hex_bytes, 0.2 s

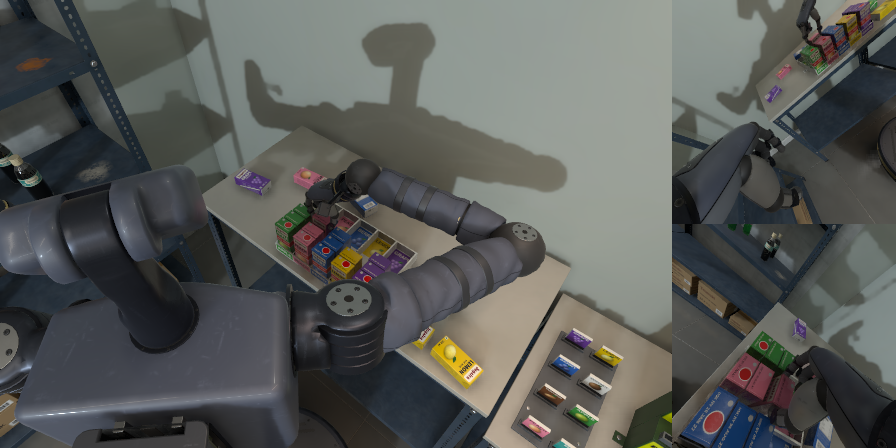R -40 763 655, 0 100 0, -77 0 64, 27, tips 15 18 124, 15 75 125, 7 44 65, -10 41 57, -22 41 52. L -570 697 528, 0 100 0, -69 0 -73, 37, tips 15 -11 124, 15 -83 125, 6 -43 74, -10 -40 66, -22 -39 59. Camera 877, -1 77 64, 100 1 0

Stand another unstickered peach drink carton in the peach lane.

8397FF856800800800DF68008008008008008008008008008008008008008008008008008008008008009D8800800800800800800800800800800800800800800800
